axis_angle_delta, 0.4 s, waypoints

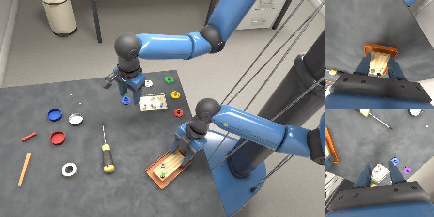R 509 -60 137, 0 0 -100, 72 -69 0, 50. L 354 139 30, 30 21 -93, -57 82 0, 49. Camera 529 466 809, -15 -56 -81, -99 15 8

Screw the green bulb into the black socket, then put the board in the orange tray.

right position: 0.0 0.0 0.0; rotation: -0.03 0.46 0.89 0.1
left position: 0.1 0.0 -1.2; rotation: 0.11 0.48 -0.87 0.7; gripper: 3.9
